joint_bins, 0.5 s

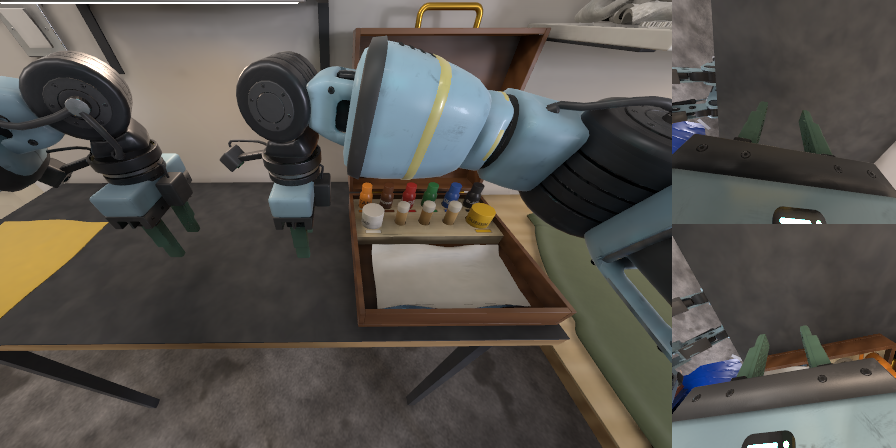R joints 135 4 -85 84 100 -97 -8, 482 50 93, 1 -1 -100, 100 0 1, 45. L joints 143 52 -95 110 -75 95 -31, 483 251 94, 1 0 -100, 100 1 1, 45. Torso joints 306. Base. Head 0 43. Camera 227 -1 362, 73 0 -68, 0 -100 0

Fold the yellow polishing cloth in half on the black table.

128 129 128 129 128 128 128 105 128 127 128 128 128 128 129 105 128 130 172 128 128 128
